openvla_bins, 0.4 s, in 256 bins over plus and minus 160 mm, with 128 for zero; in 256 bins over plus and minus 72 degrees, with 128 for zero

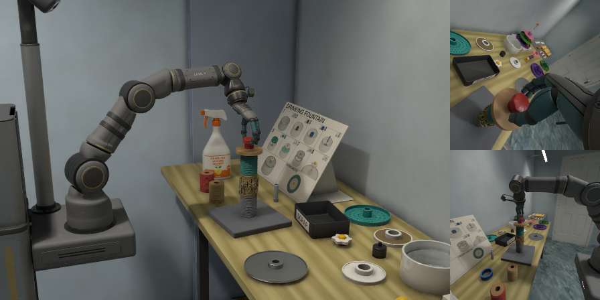R 76 -35 1690, 0 96 29, 49 25 -84, 47, tips 13 9 105, 18 69 106, 4 69 105. Base. Camera 722, 0 -96 -28

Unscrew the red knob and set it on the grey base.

128 128 128 128 129 128 150 128 128 128 128 128 128 128 128 128 128 128 128
